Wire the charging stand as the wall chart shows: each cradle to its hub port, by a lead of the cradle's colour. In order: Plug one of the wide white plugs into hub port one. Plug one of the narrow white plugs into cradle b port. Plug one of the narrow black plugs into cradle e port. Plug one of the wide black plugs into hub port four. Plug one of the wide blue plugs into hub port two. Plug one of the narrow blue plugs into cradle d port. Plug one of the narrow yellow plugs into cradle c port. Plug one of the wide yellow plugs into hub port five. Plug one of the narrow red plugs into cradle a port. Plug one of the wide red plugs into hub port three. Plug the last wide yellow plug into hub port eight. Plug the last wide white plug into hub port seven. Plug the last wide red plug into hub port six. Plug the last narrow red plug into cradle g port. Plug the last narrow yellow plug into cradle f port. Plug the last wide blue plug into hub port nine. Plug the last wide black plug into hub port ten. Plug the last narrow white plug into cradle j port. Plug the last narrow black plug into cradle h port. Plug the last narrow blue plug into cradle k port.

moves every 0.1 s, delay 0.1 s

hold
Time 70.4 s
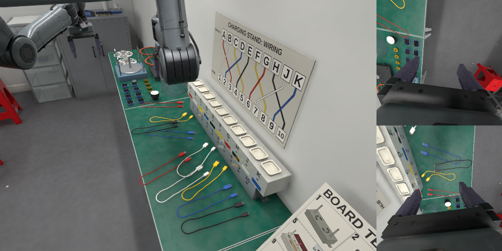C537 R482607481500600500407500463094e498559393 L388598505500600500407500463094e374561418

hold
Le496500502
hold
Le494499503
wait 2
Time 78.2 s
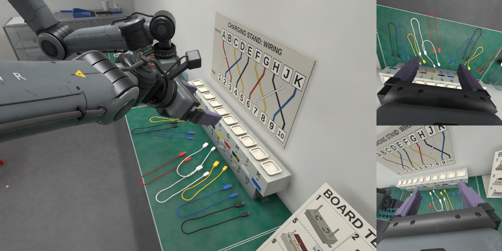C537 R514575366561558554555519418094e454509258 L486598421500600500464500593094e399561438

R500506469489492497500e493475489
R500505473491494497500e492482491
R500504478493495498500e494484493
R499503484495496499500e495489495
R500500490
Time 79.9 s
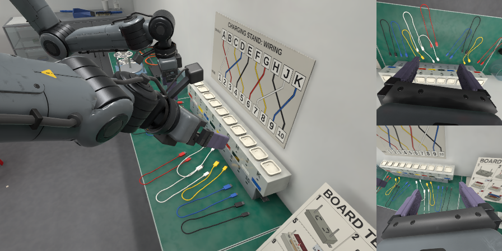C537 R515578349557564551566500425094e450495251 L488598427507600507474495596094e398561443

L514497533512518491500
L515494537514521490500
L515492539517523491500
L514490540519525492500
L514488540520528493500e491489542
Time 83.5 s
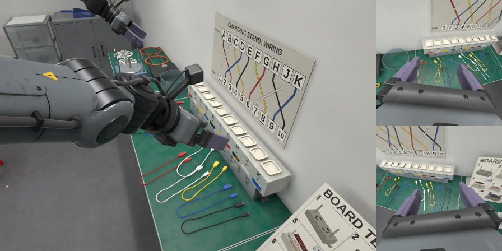C537 R515579349557564551566500425094e450495251 L455579501577564502502500400094e341491521

R500518500e500518500 L500518500e500518500
R500522500e501521500 L500522500e501521500
R500526500e501523501 L500526500e502524500
R500523500e501522501 L500523500e501522500
R500519500e500520500 L499520500e500520500
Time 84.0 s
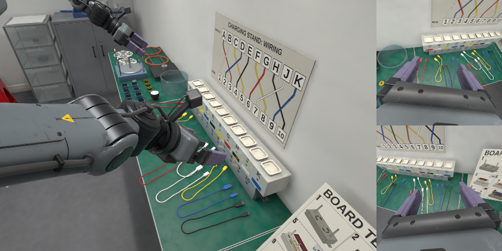C537 R515591349557564551566500425094e450505252 L455591501576564501502499400094e342502522

R500521500e500521500 L500520500e500521500
R500522500e500522500 L500522500e500522500
R500521500e500521500 L500522500e500521500
R500519500e499520500 L500519500e500520500
R500519500e500519500 L500519500e500519500
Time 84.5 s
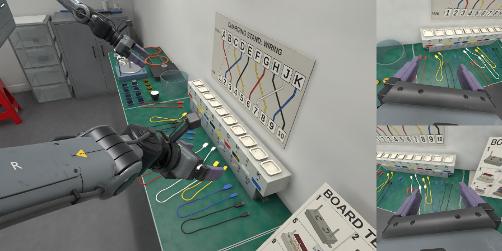C537 R515602349557564551566500425094e450517252 L455602501577564501502499400094e342513522

R499520500e500519500 L500519500e500519500
R500519500e500519500 L500519500e500519500
R500518500e500519500 L500519500e500519500
R500519500e500519500 L500519500e500519500
R500519499e500519500 L500519500e500519500
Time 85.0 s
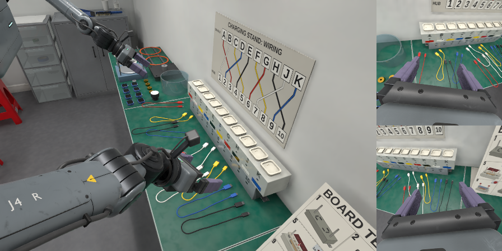C537 R515613349557564551566500425094e450528252 L455613501577564502502500400094e342524522

R500520500e500520500 L500519500e500519500
R500519500e500520500 L500519500e500520500
R500520500e500520500 L499521500e500521500
R500521500e500521500 L500521500e500521500
R500518500e499520500 L500518500e499519500
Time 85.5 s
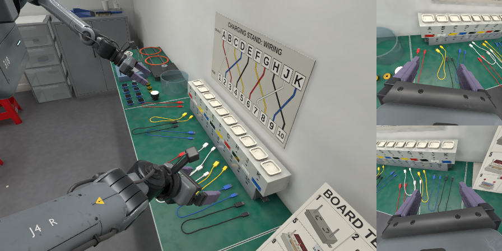C537 R515624349557564551566500425094e450539252 L454625501576564502502500400094e342535522

R500513500e498516499 L500513500e498516500
R500508500e499510499 L500508500e498510500
hold
R501501500
hold
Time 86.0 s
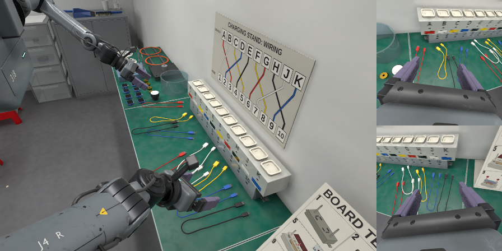C537 R515629349557564551566500425094e450546251 L455629501577564502502500400094e341542521

hold
hold
L501515494501504500460
L503531488501509500460
L504539484500511500460
